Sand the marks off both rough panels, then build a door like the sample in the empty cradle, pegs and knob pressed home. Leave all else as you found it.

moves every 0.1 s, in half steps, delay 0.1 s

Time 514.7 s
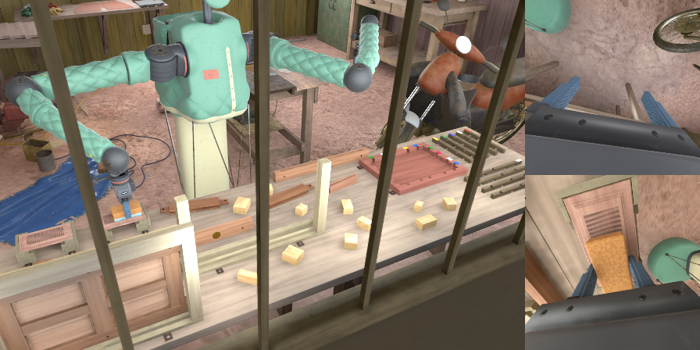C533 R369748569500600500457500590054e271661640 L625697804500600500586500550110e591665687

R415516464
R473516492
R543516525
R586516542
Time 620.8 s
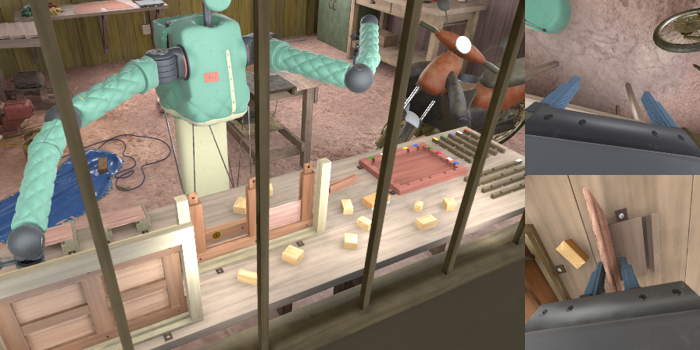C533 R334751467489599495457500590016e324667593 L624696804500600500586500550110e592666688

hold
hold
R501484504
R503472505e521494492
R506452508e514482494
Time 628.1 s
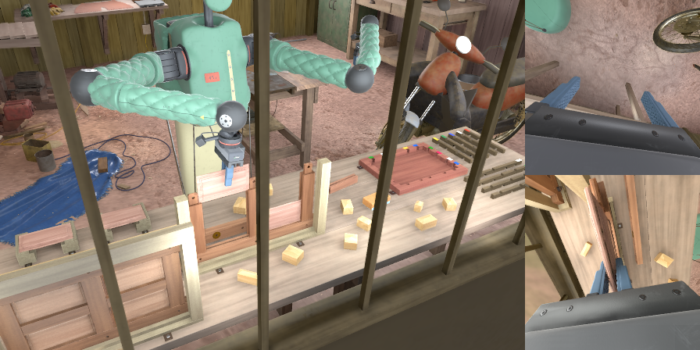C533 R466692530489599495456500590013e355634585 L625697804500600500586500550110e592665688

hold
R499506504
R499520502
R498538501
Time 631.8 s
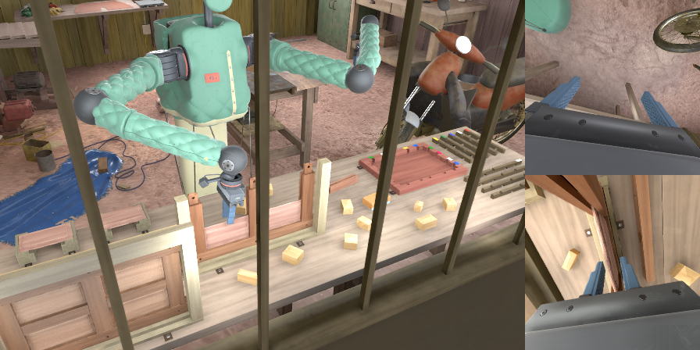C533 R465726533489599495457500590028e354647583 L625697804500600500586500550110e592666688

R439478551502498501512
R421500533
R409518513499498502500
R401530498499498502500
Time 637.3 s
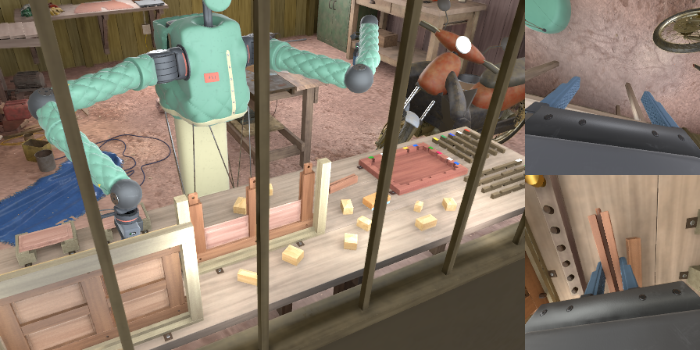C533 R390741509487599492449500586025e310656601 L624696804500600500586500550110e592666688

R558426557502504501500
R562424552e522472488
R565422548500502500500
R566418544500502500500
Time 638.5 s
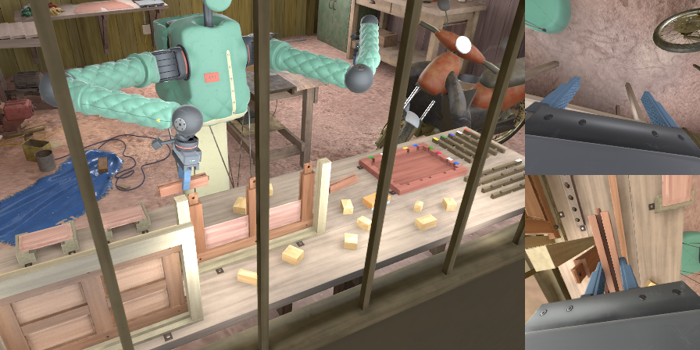C533 R435695533486599493454500589025e327639594 L624697804500600500586500550110e592666688

R596456505500502500500
R592472498500502500500
R586486492500502500500
R564502488
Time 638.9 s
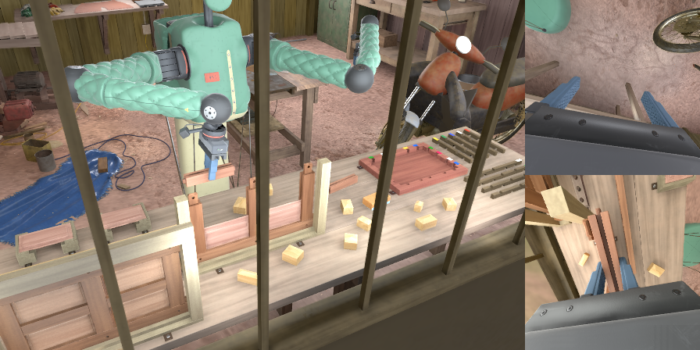C533 R456687533486599494456499590025e344632588 L625697804500600500586500550110e592666688

R542514485499502498500
R519516487e539510488
R505512491e529504492
hold
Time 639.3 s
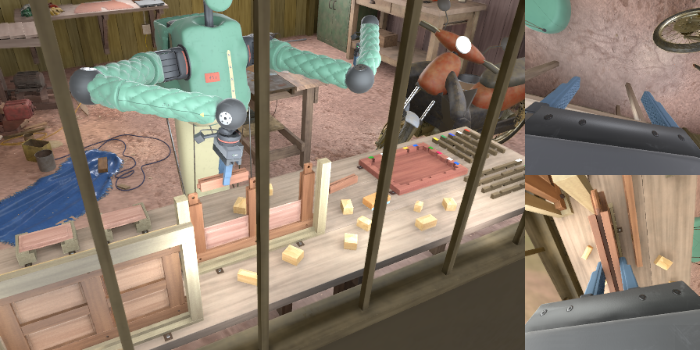C533 R464691530486599493457500590025e355633585 L625697804500600500586500550110e592665688

hold
hold
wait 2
R498498501
R496498501
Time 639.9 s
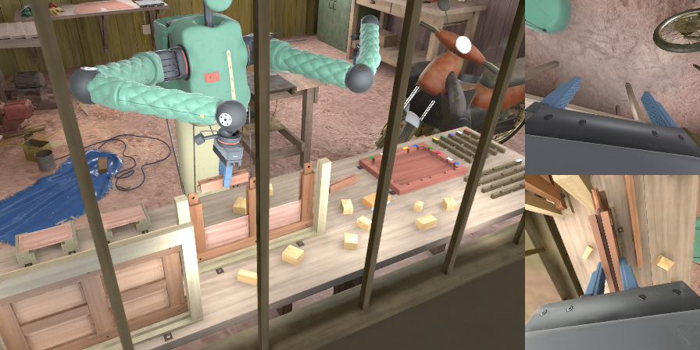C533 R464691529486599493457500590025e355632585 L625697804500600500586500551110e592665688

R494498500
hold
hold
hold
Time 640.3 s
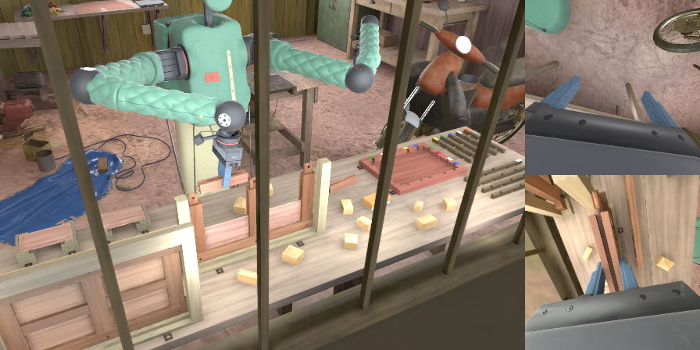C533 R464691529486599493457500590025e355633585 L625697804500600500586500550110e592665688

R499498502
hold
R499502502
R499506502
R499508502
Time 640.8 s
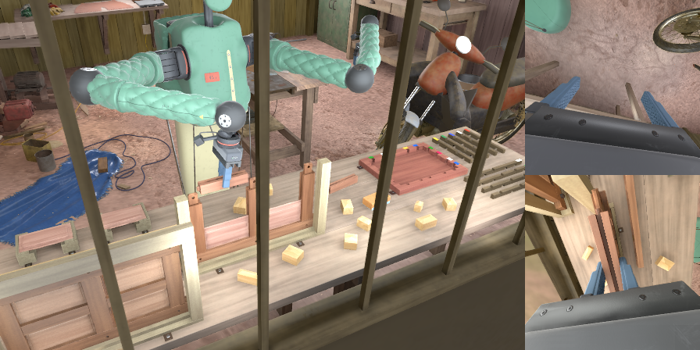C533 R464692529486599493457500590025e355633585 L625697804500600500586500550110e592665688

R497508503
R497508503501500498500
R498506501
R498510501502500499500
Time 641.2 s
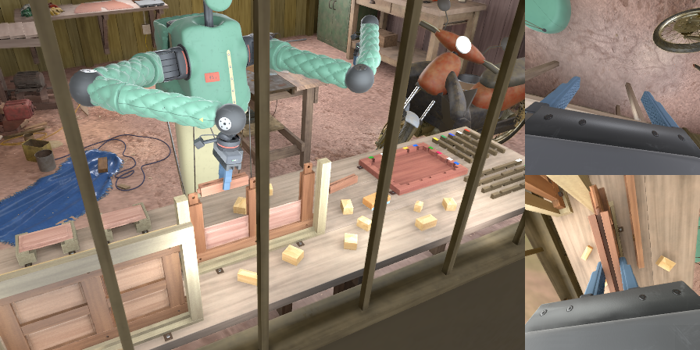C533 R464694529487599493457500590025e355634585 L625697804500600500586500550110e592665688

R498514501503500497500
R498514501501500496500
R498514501501500496500
R498514501
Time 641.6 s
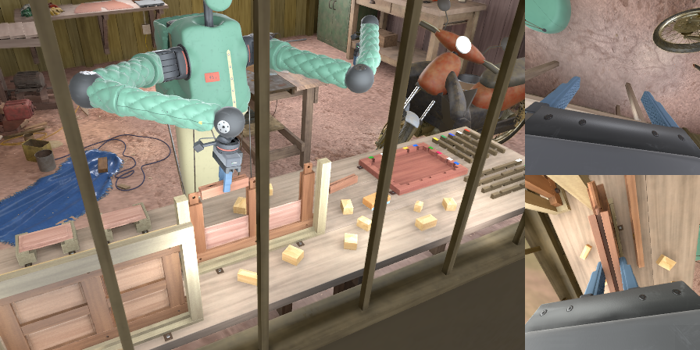C533 R464696529489599495457500590025e354636585 L625697804500600500586500550110e592665688

R498514501
R498512501
R496510501
R492506500
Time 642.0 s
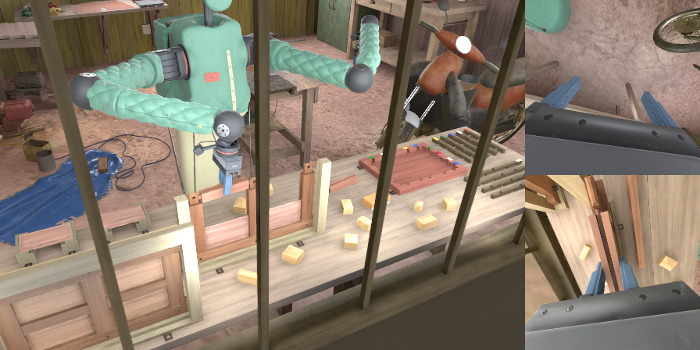C533 R464699529490599495457500590025e354637585 L625697804500600500586500550110e592665688

R492508500499500502500
R494512500499500504500
R496514501498500506500
R498512501498500506500
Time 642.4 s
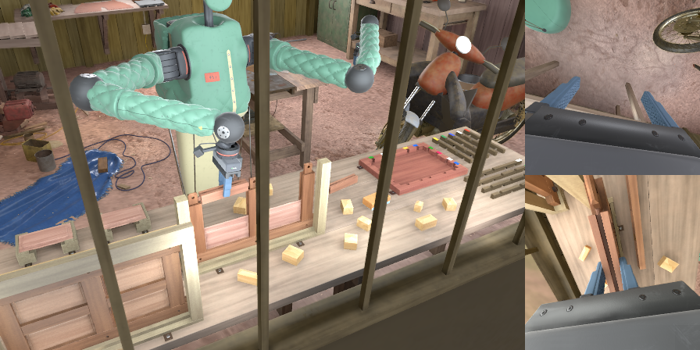C533 R464701529488599494457500590025e354638584 L625697804500600500586500551110e592665688

R497512503
R497508503498500501500
R498506501
hold
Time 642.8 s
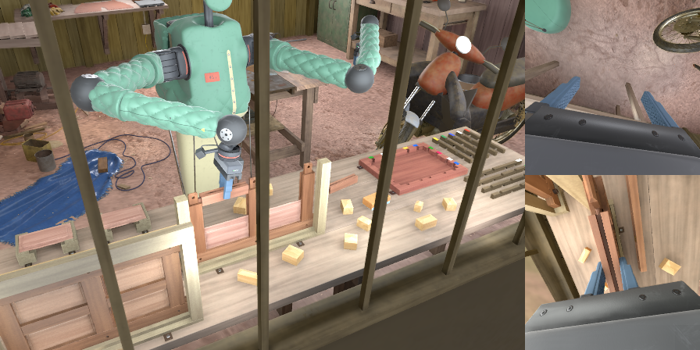C533 R464703529486599493457500590025e355638584 L625697804500600500586500550110e592665688

hold
R496502501
R498512501e518506495
R497526503e518508495
R497546503
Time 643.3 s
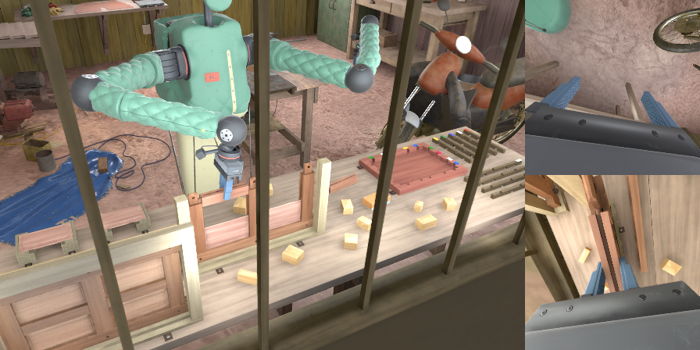C533 R464704529486599493457500590025e355638584 L625697804500600500586500550110e592665688

R496564501
R496576501
R496576501
R498566501e521530492
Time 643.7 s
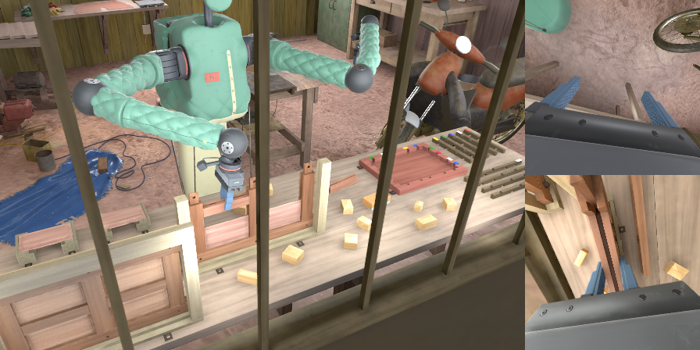C533 R464715529486599493457500590025e356643583 L625697804500600500586500550110e592666688

R498554501
R497542503
R495536503
R498524501
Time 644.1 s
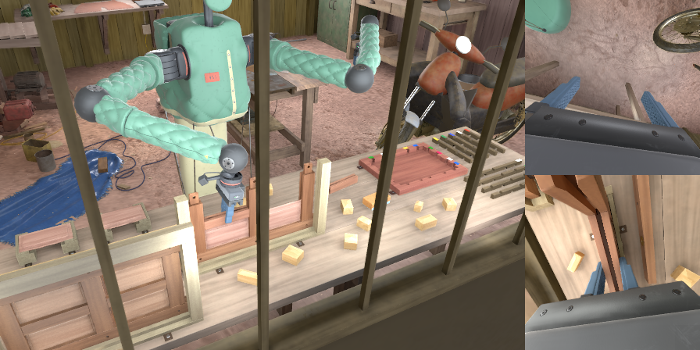C533 R464727529486599493457500590025e357647583 L625697804500600500586500550110e592666688

R498516501
R498518501
hold
hold
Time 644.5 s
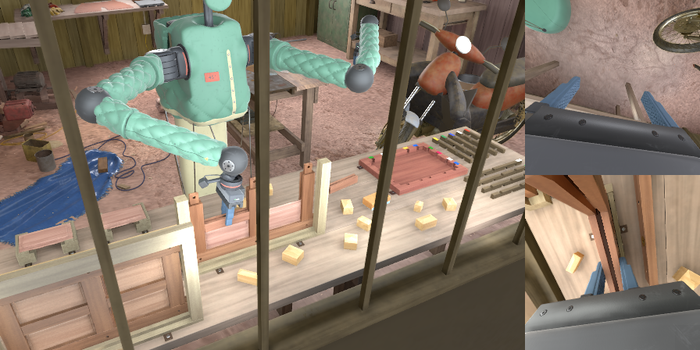C533 R464728529486599492457501590025e357648582 L625697804500600500586500550110e592666687

R497510503
R497504503502500501515
hold
R497502503
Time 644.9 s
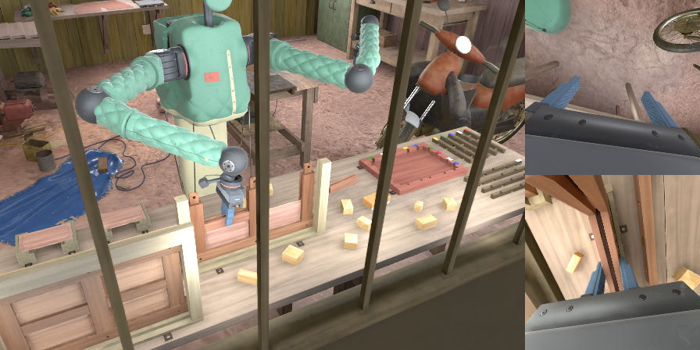C533 R464728529486599493457500590025e357648582 L625697804500600500586500550110e592666687

R497496503
hold
hold
hold
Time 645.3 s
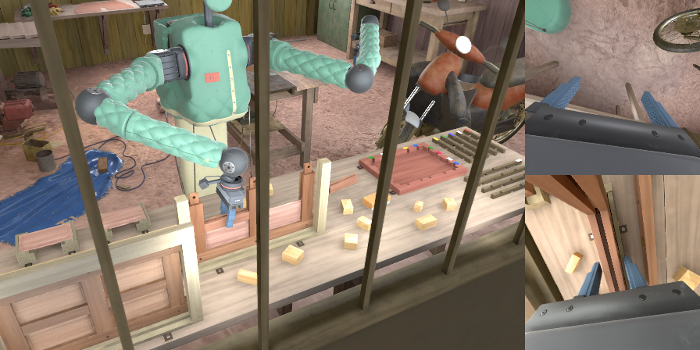C533 R464729529486599493457500590040e357648582 L625697804500600500586500550110e592665688

hold
hold
hold
R498482501
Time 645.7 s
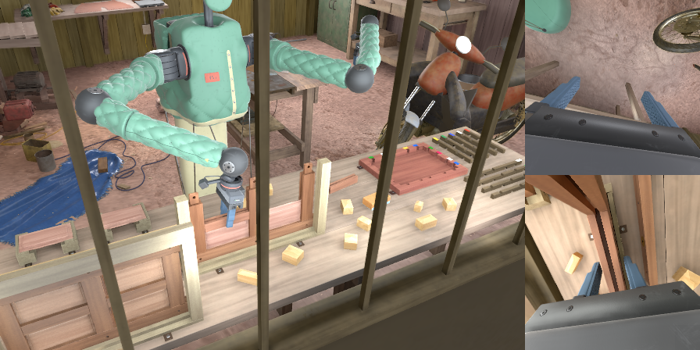C533 R464729529486599493457500590040e357648582 L625697804500600500586500550110e592665688

R497466503
R491448516e504480501
R485436531e490474505
R478438552e481478507
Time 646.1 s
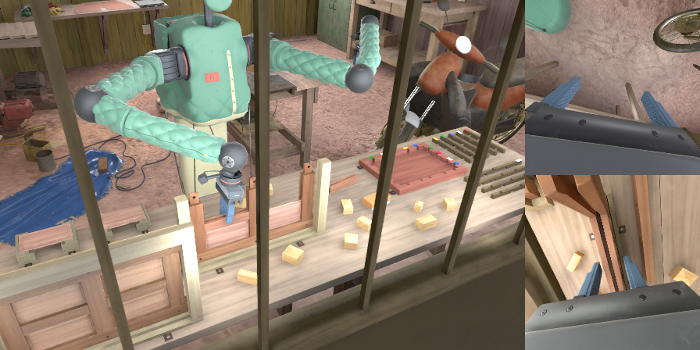C533 R464723530486599494457500590040e356646583 L625697804500600500586500550110e592665688

R480458573e477486508
R497478587500498500500
R522498588
R547514583502496501500
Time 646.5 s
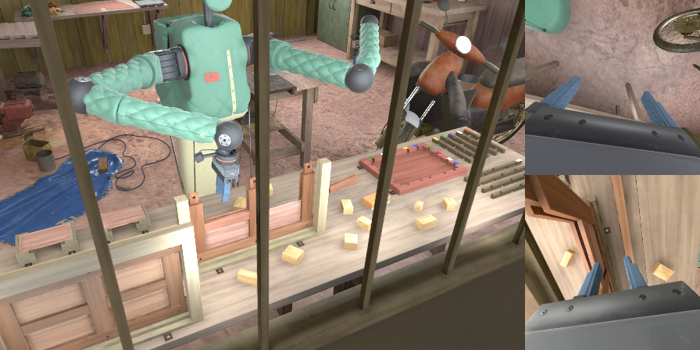C533 R461713545486599493456501590040e348641586 L624697804500600500586500551110e592665688

R564522579e563506483
R574524576500496500500e576504483
R575524572e584508483
R577524571500498500500e586514484
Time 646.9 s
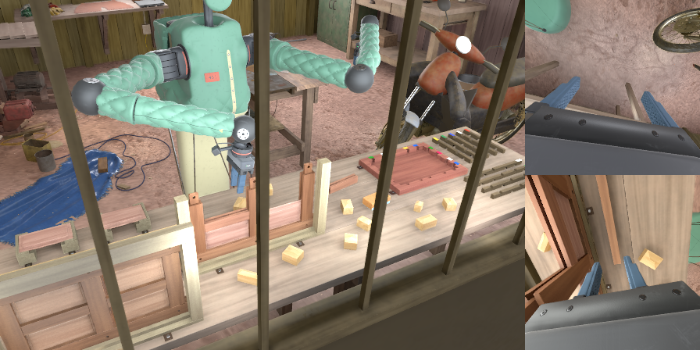C533 R474718562486599492454500589040e357641583 L625697804500600500586500550110e592666687

R580524569e592514485
R581526565501498498500e595516488
R582524562501498498500e598520491
R584526562500498500500e602522494
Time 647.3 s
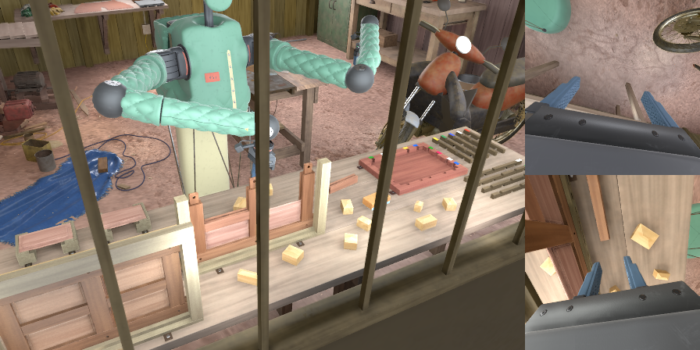C533 R491724576486599492453500588040e375642581 L625697804500600500586500550110e592665688

R582526562500496500500e601520498
R581524559e599522502
R581524559e598522506
R583526560501498498500e605528510
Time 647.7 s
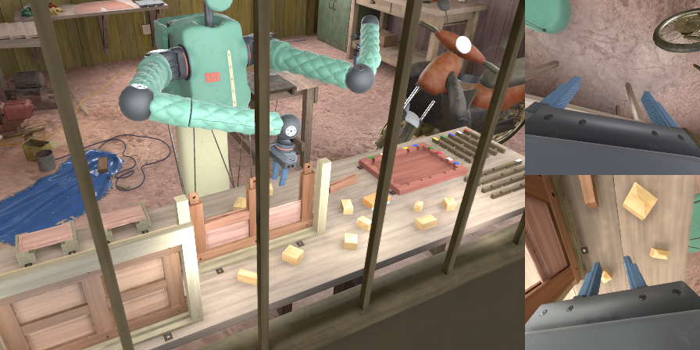C533 R510730589486599492451500587040e395645580 L625697804500600500586500550110e592665688

R584522556e606530515
R583524558500498500500e607530519
R583526558e605528525
R586522556501498498500e600528527
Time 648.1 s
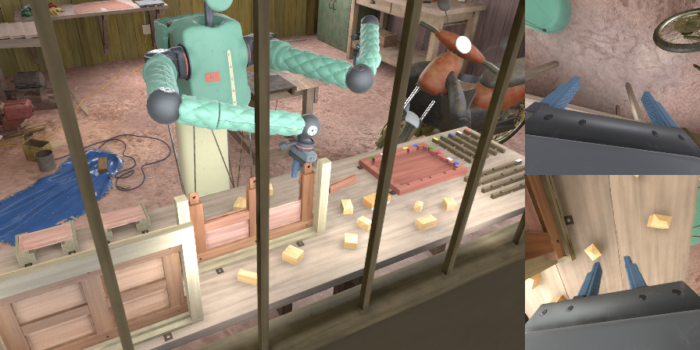C533 R529736602486599492450500586040e416649583 L625697804500600500586500550110e592665687

R584524556501496498500e599532531
R584522554
R585528558
R587522557499498498500
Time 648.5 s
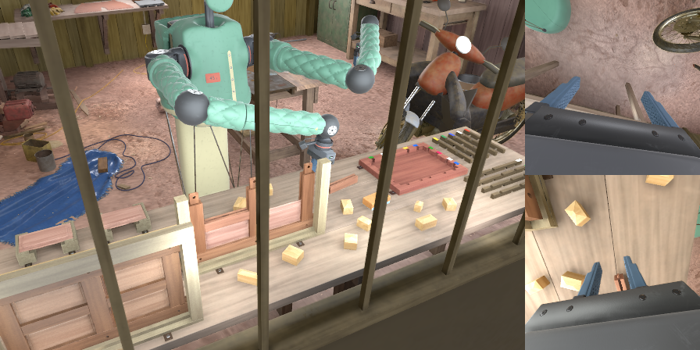C533 R548742614486599492448499585040e436654590 L625697804500600500586500550110e592666687

R586524556499496498500e600534550 Le492510491
R582524553500496500500e597532554
R575520549500496500500e586532555
R554514537501496498500e565526542
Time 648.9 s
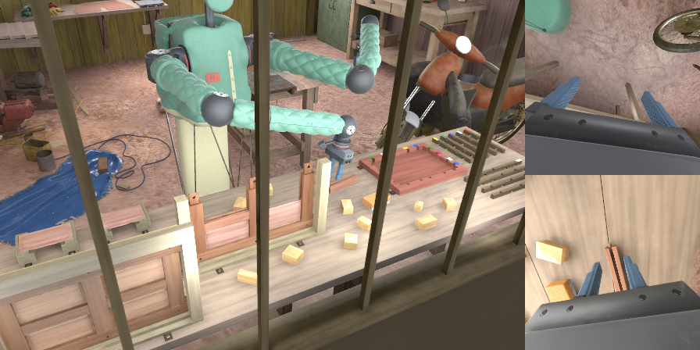C533 R567748626486599492446500584040e456660599 L625697804500600500586500550110e592666687

R533508524e545524532
R512500508499498498500
hold
R496502501500500500500
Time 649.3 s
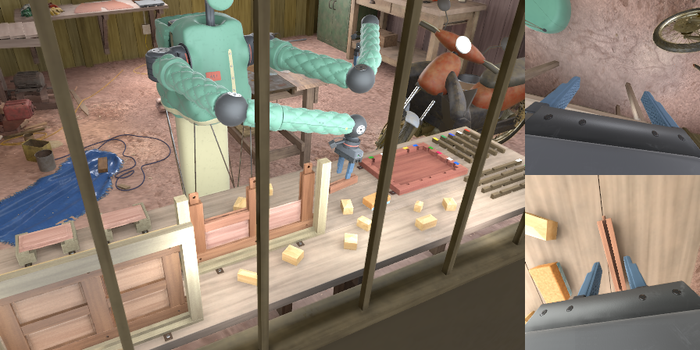C533 R576750632487599491445500583040e464662605 L625696804500600500586500550110e591665687

hold
R499498502
R499504504
R497512503
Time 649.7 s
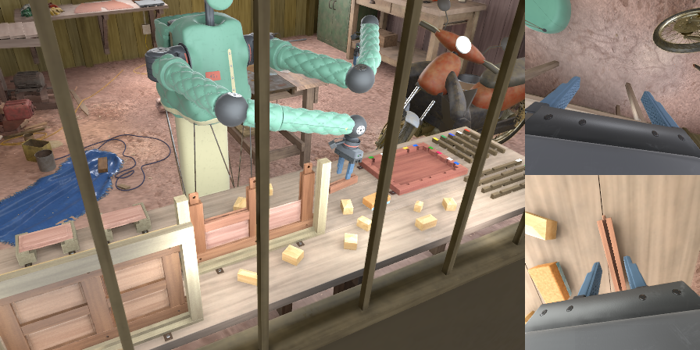C533 R576751632487599491444500583040e465662605 L625697804500600500586500550110e591665687

R496524501
R496532501
R497534503
R497532503
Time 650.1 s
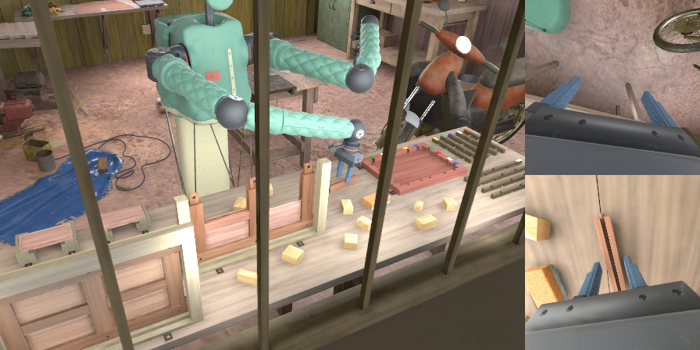C533 R576756632487599491444500583040e465666606 L625697804500600500586500550110e591665687

R498524501
R498512499
hold
R496498501
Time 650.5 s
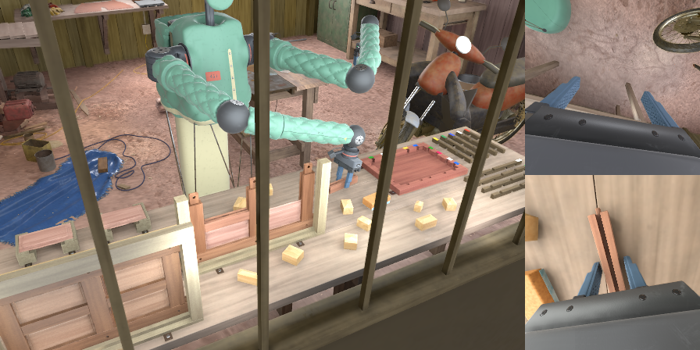C533 R576762632487599491444500583040e466670606 L625697804500600500586500550110e591665687

R496498501500500500460
hold
hold
hold
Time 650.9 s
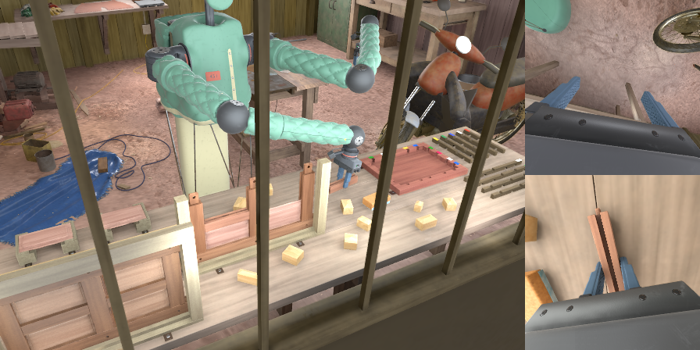C533 R576762632487599491444500583026e465670606 L625697804500600500586500550110e591665687

hold
R498496499
hold
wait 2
R498486501e512498510
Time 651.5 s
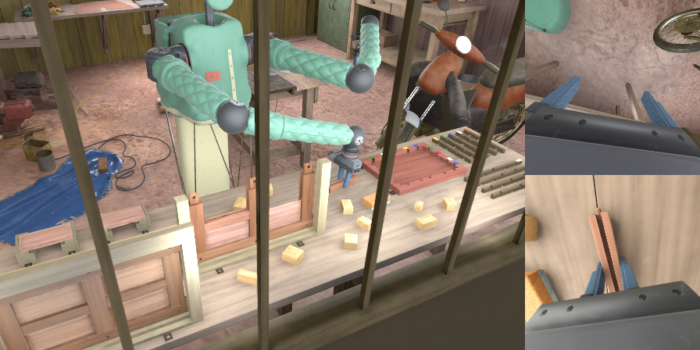C533 R576762632487599492444500583025e465670606 L625697804500600500586500550110e591665687

R498474501
R496454501
R490440499
R478430489
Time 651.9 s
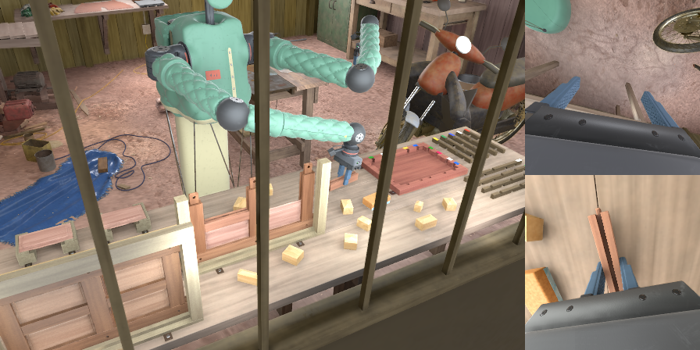C533 R576758632487599492444500583025e465667606 L625697804500600500586500550110e591664687

R461432482500502500500e473466479
R443432469e453462469
R429434458500502500500e442466464
R425434449500504500500e435466464
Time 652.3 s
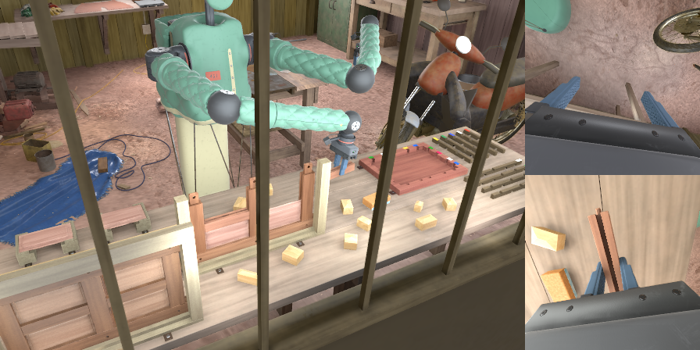C533 R568744628487599491445500584025e457657600 L625697804500600500586500550110e591665687

R428432446
R433436445501504502500
R436436442
R437438438500502500500e440476476
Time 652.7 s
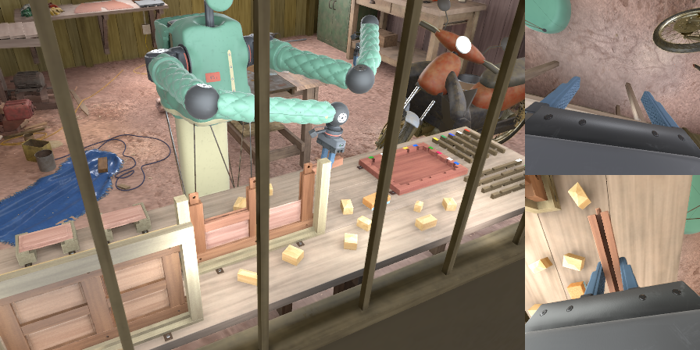C533 R553730616487599492447500585025e440649591 L625697804500600500586500550110e592666687

R438436434500502500500e439470480
R441438433500504500500e446476484
R439440430e446482486
R443436431500502500500e449478489
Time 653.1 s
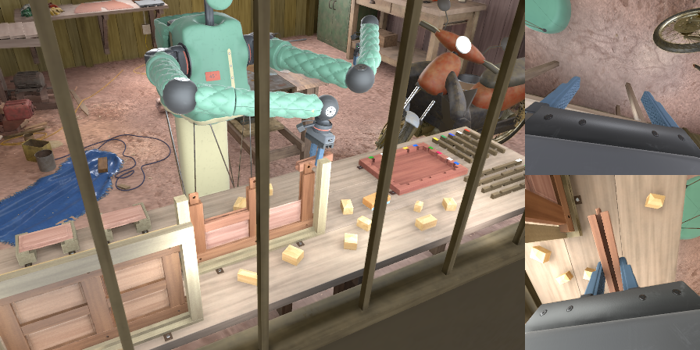C533 R540717602486599492449500586025e424641586 L625697804500600500586500550110e592665687

R444438429e450478492
R444438427500504500500
R446442428
R445442423499504502500
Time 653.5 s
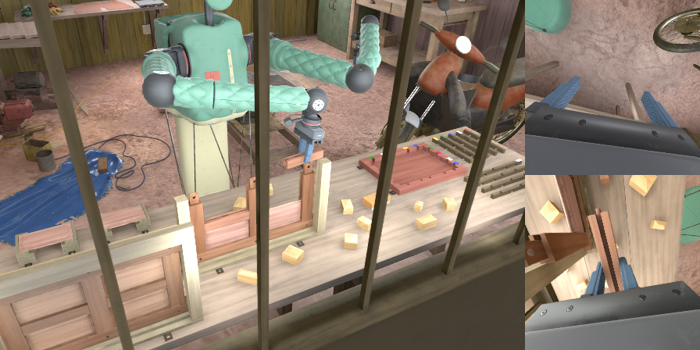C533 R529705586487599493451500587025e410635584 L625697804500600500586500550110e592665687

R445444423e463486498
R446446422498504499500e467484499
R446448422498504499500e469490499
R449462425500504500500e478502498
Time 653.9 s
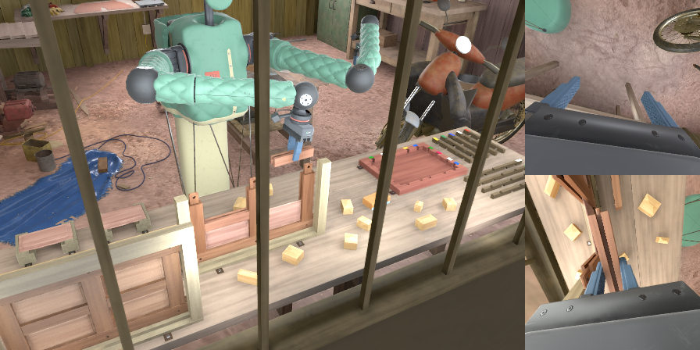C533 R517693569486599493453500588025e398631583 L625697804500600500586500550110e592665688

R455474426500506500500e484506497
R471496443e501508498
R483512458e511518497
R495518476498502499500e518520497
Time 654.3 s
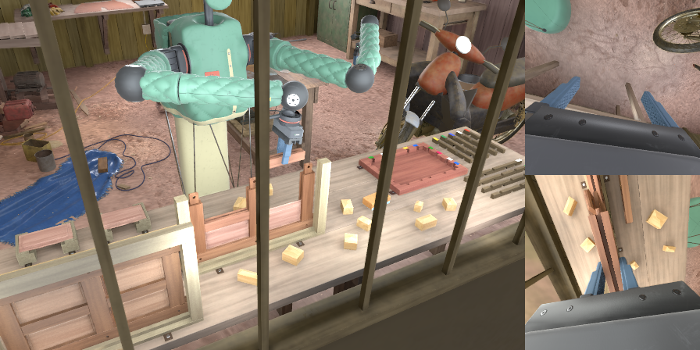C533 R509688554486599494456500590025e391630583 L625697804500600500586500550110e592665688

R501512490
R499504498
hold
R496498501
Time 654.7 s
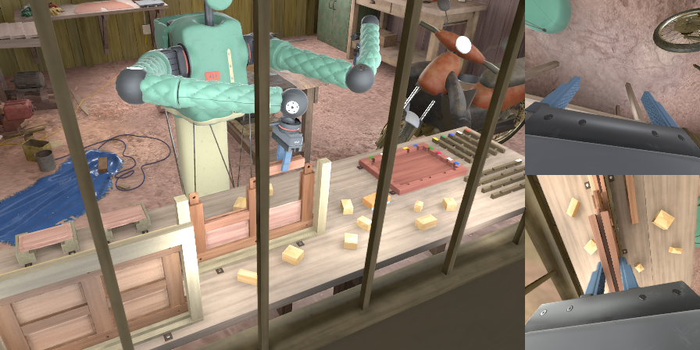C533 R509691550486599493457500590025e392631582 L625697804500600500586500550110e592665688

hold
hold
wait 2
R499498504
R499502504501500502500
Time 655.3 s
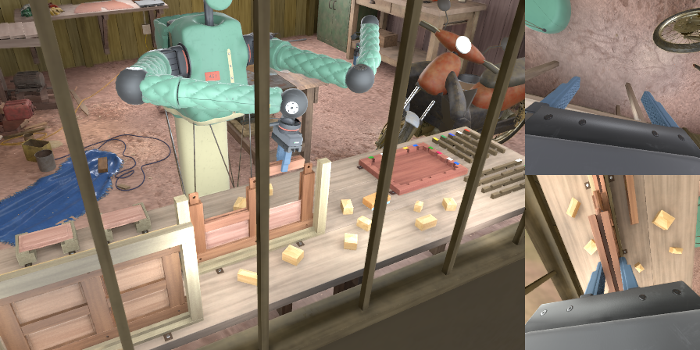C533 R509692550486599493457500590025e392631582 L625697804500600500586500550110e592665688

R498506501
R498508501
R496508501498500499500
R496508501
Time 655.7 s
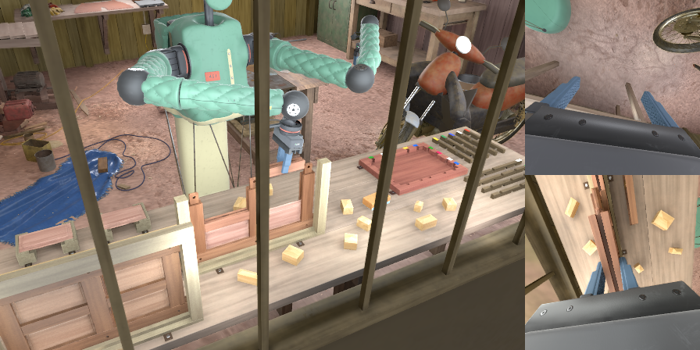C533 R509693551485599494457499590025e393632582 L625697804500600500586500550110e592665688

R496508501499500502500
R498508501499500504500
R498512501
R496512499499500502500
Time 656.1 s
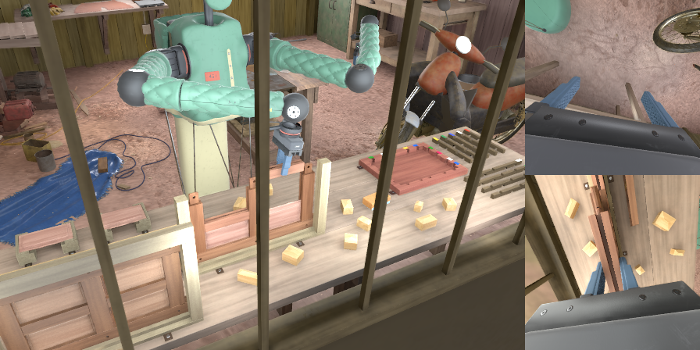C533 R509695551483598492457500590025e393633582 L625697804500600500586500550110e592665688

R496512499499500502500
R496512501
R496512501
R498512501
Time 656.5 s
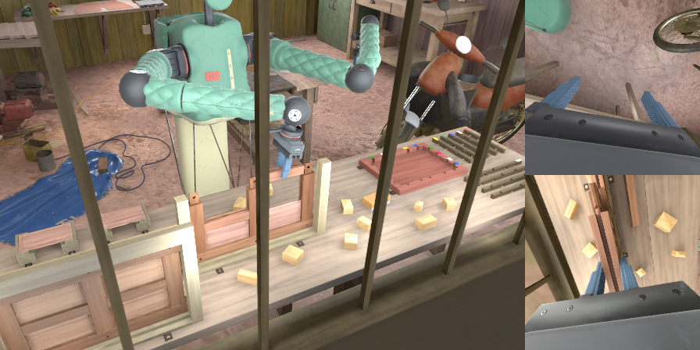C533 R509698550482598492457499590025e394634582 L625697804500600500586500550110e592665688

R499510502
R501506504
R501508504501500498500
R501510504501500496500
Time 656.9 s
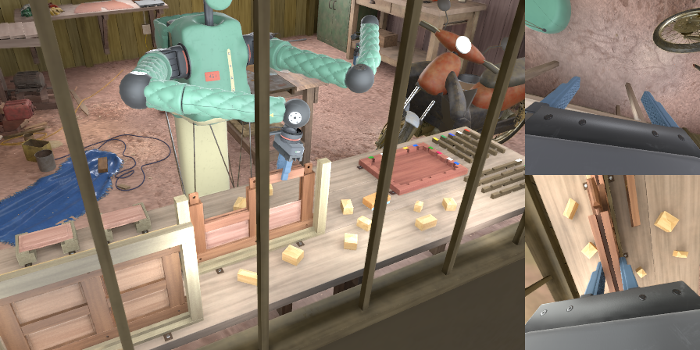C533 R509700550482598492457500590025e394635582 L625697804500600500586500550110e592665688

R499512502
R498512501502500494500
R496510501
R496508501
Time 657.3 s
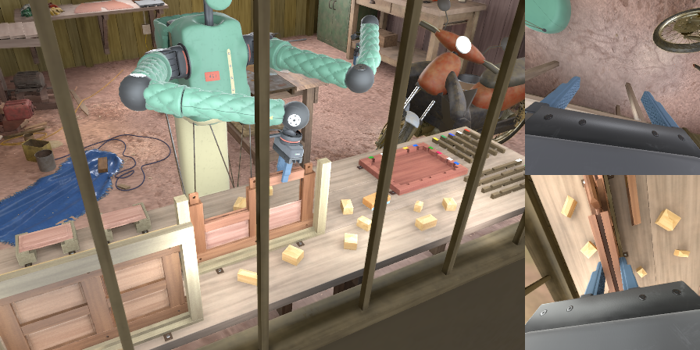C533 R509702551484598492457500590025e393637581 L625697804500600500586500550110e592665688

Re516506501
R498502501
hold
hold
